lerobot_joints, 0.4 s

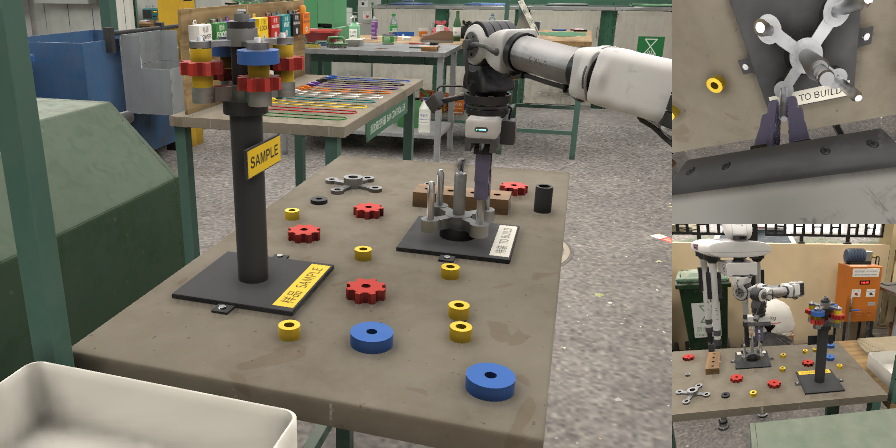R joints -45 97 83 109 81 95 132, 697 -87 952, 0 0 -100, -30 -95 0, 11. Torso joints 613. Base. Camera 903 983 1265, 2 -94 -33, -100 -2 0
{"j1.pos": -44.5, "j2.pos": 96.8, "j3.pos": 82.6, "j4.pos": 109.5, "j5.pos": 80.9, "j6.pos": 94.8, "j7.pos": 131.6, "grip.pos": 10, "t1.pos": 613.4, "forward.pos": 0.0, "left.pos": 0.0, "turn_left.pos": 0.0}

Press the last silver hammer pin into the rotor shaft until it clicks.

{"j1.pos": -44.5, "j2.pos": 95.5, "j3.pos": 84.5, "j4.pos": 109.8, "j5.pos": 82.8, "j6.pos": 93.5, "j7.pos": 131.6, "grip.pos": 0, "t1.pos": 613.2, "forward.pos": 0.0, "left.pos": 0.0, "turn_left.pos": 0.0}
